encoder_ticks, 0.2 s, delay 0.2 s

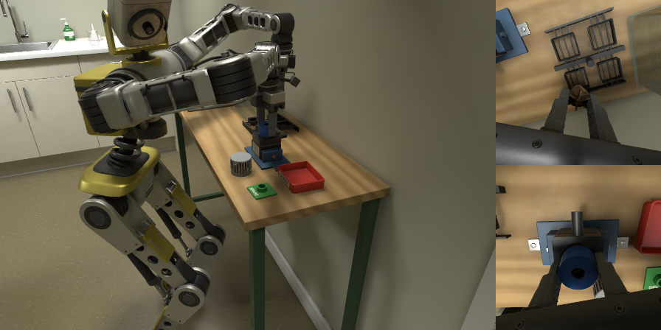R joints 105 7 -94 95 -75 87 46, 370 48 91, 0 0 -100, 66 -75 0, 45. L joints 132 56 -119 111 113 -89 48, 392 255 145, 0 0 -100, 1 100 0, 26. Torso joints 332. Base. Camera 482 -887 483, -16 86 -48, 99 17 -2
3240,2127,982,3131,1190,3038,2572,45,3550,2690,699,3314,3334,1030,2597,26,332,0,0,2048

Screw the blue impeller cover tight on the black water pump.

3283,2121,935,3128,1231,2993,3094,35,3550,2690,699,3313,3335,1029,2596,20,331,0,0,2048
